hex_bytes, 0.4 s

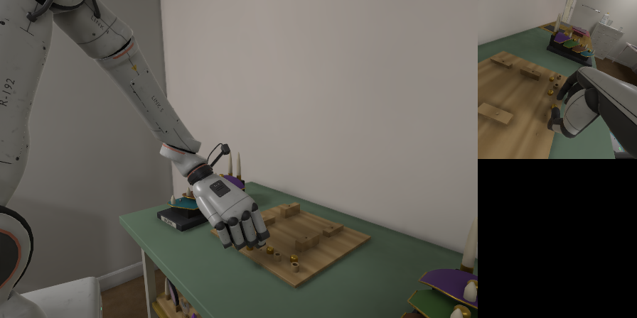R 20 354 623, 26 95 15, 61 -5 -79, 11, tips 25 43 154, 25 90 156, 9 62 105, -14 57 94, -30 56 85. Camera 379, 0 22 98, 100 1 0

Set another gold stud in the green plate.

7EE7F78C8800800800EB6800800800800800800800800800800800800800800800
